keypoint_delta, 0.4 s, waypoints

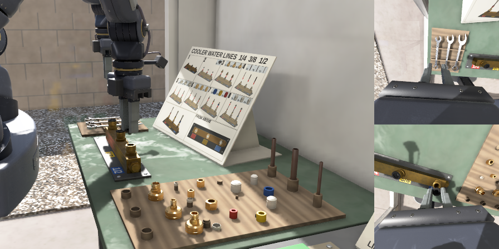R -131 240 888, 0 100 -1, 67 0 -74, 22. L -264 181 1326, 0 100 0, 35 0 -94, 24. Base. Camera 1131, 0 26 97, 100 -1 0

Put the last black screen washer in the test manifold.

R500505500504500497498501504 L500500500 B500500500
